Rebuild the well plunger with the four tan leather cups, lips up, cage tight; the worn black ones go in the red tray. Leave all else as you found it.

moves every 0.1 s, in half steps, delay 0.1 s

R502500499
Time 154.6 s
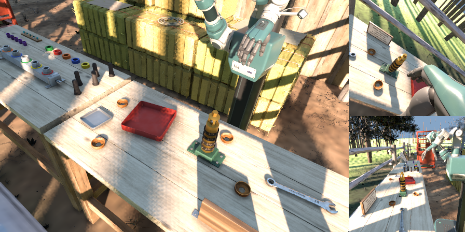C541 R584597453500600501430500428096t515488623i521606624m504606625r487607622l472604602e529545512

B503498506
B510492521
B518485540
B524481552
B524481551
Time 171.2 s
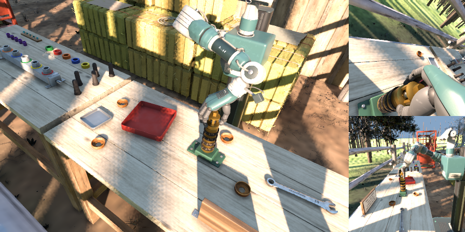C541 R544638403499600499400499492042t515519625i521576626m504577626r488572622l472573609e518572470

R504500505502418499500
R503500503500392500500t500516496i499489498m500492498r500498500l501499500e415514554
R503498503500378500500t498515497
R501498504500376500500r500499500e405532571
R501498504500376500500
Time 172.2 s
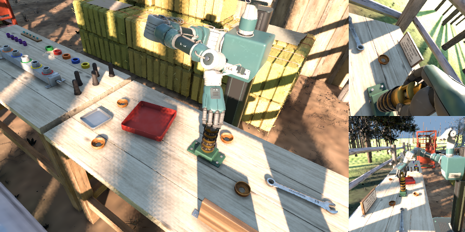C541 R544638405499600501515501401040t516521624i521575625m503576625r488569622l473572609e487586493

R500500500499408498500e492548492
R500500500500402500500
R500500500500396500500
R499500498501390498500
R499500498501382498500e557536418
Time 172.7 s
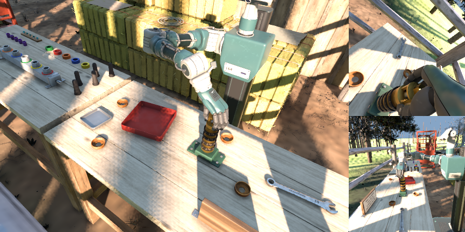C541 R544638405498600500582501443040t515520624i521575625m504576626r488569622l473572609e486599489

R501500498501378498500
R504500499500376500500
R504500499500388500500e592496421
R506500498502410499500
R506500500502440499500t498517496i500491499e560482461
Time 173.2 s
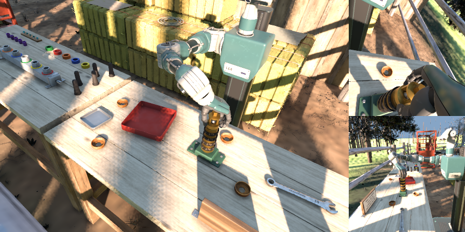C541 R543638405499600499592501538040t515520625i521575625m504576626r488569622l473572609e503604469

R506500500
R506500500500490500500
hold
R506500500
Rt498513497i500493499m500496499
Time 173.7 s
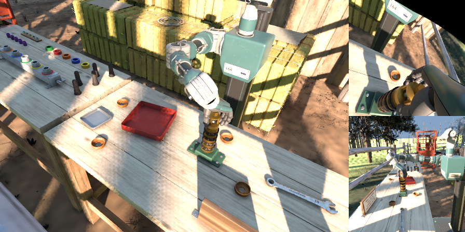C541 R543638404499600500579501561040t515520624i521574625m504576626r488569622l473572609e511602464

Rt499504500i500498500m500498500
R506500500499506498500t500499500i500501500m500501500l500501500
R506500500499524498500t500499500i500501500r500502500l500502500
R504502501500548500500t500499500i500502500m500502500r500503500l500503500
R503500503500580500500t500499500i500503500m500503500r500503500l500503500e431506550
R503500503500606500500t500498500i500504500m500504500r500504500l500503500
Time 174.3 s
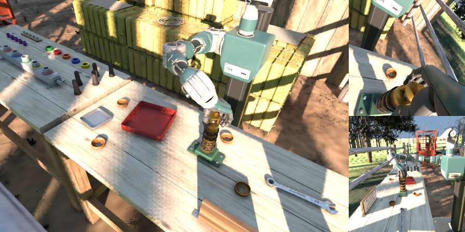C541 R544638404499600500590501543046t515516625i522577626m504577626r488571622l473574609e506602467

R503498503499620498500i500502500m500502500e411492591
R505498503499622498500t500498500r500503500l500503500
R504498501499618498500t500499500m500499500r500505500l500505500
R506498498498612499500i499500500e465440568
R506498498498604499500t500501500
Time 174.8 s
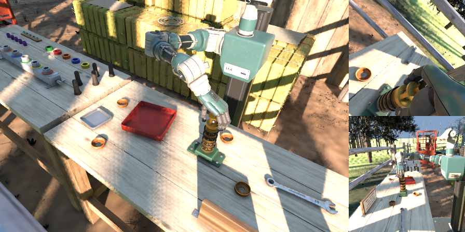C541 R544638405499600501585501448050t515514625i522579626m504579626r488578622l473580609e487599487

R506496498498594499500e502412539
R506498498499588498500
R504498499500588500500
R504500499500588500500
R504498499500590500500
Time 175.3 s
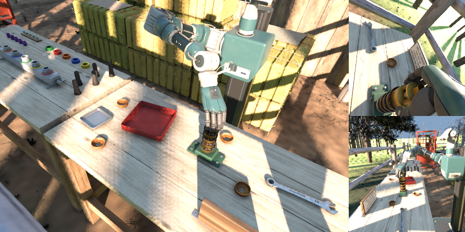C541 R544638404499600500522500403049t515515625i521579626m504579626r488579622l473581609e488579495

R504498499499598498500e564438468
R504498499499608498500
R504500499500616500500e590452442
R503500497500620500500t500503500i500498500m500497500r500498500l500498500
R504500499502622499500t500506500i500495500m500494500r500495500l500495500e599484430
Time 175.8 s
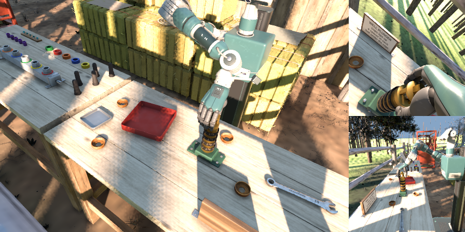C541 R544638404500600500438500421049t515515625i521579626m504579626r488579622l473581609e505564487

R502500499502622499500i500495500r500495500e586510429
R502500501502604499500t500505500i500498500m500499500r500495500l500496500e551542434
R505500503502576499500t501506499i500497499m500499499r500495500l500496500e512566445
R501502504502524499500t501512498i500494499m500495499e478558473
R501502504502472499500t502517496i500490498m500492498
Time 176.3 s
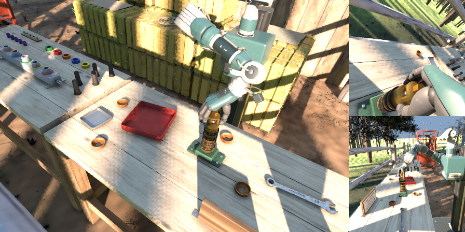C541 R544638403500600499400500493042t515520625i521576625m504577626r488571622l473574609e520569472

R504500505500424500500t501516496
R503500503500396500500t500517496i499489498m501492498r500499500l500498500
R503500503500382500500e413508567
R503498503500378500500
R503498503500378500500e414532571
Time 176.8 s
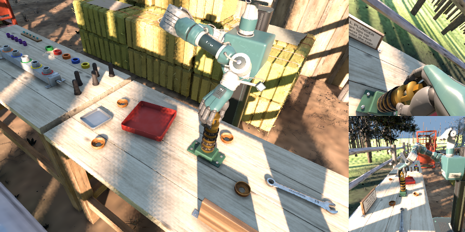C541 R544638404500600500431500428040t517521624i521575625m504576626r488569622l472571609e506572479

R502500501500380500500
R502500501500388500500
R501500502500398500500t498516496
R501500502499404498500e463558523
R500500500499406498500
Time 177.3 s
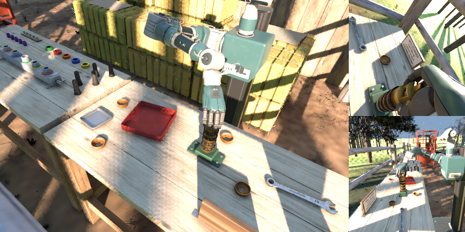C541 R544638405499600501519501402040t516521624i521575625m504576626r488569622l472571609e488583493

R500500500499404498500e484582486
R500500500500402500500
R500500500500398500500
R500500500500392500500
R502500499502384499500e552534426
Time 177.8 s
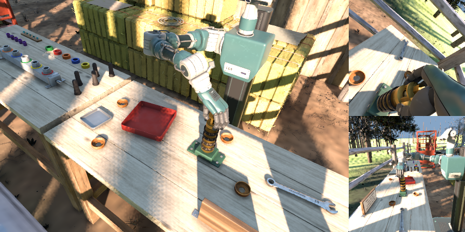C541 R544638405499600500585501448040t516520624i521575625m504576626r488569622l472571609e485600489

R502500499502378499500
R502500499502376499500
R504500499502384499500
R504500499502406499500e587486431
R506500500502434499500
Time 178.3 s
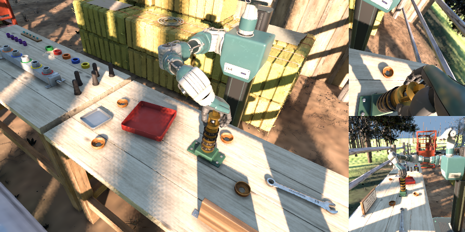C541 R543638405500600499590501543040t516520624i521575625m504575625r488569622l472571609e502605470

R506498500502466499500t497518497i500491499e539482475
hold
hold
hold
R506500500t498515497i500493499m500495499
